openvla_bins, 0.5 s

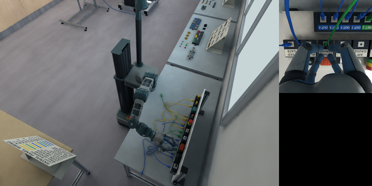R 243 393 1209, 86 51 -1, 49 -84 -22, 25, tips 0 -22 157, 22 0 157, 0 22 157, -21 0 157. Base. Camera 1385, -1 -59 -81

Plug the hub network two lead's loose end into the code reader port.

118 117 121 130 124 131 52 128 125 128 131 128 128 128 132 128 124 128 128 128 128 128
